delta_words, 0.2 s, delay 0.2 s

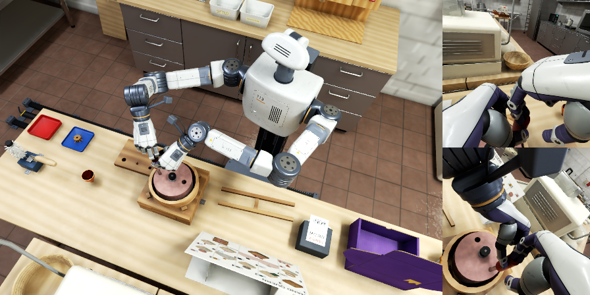R -217 977 584, 0 100 -1, 24 -1 -97, 29, tips 15 25 125, 23 69 125, 6 69 125, -10 40 66, -22 39 59. L -210 1006 555, -62 74 26, 35 -3 94, 14, tips 16 -23 125, 16 -59 125, 6 -45 63, -10 -43 56, -22 -42 51. Base. Camera 2134, 3 85 52, 100 -4 0

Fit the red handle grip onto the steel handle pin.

R left 1 down 3 near 1 tipaway 0 open 1t500500500i500500500m501500501r500500500l500500500 L open 6t500505500i499495500m500500500r500500500l500500500 B500500500
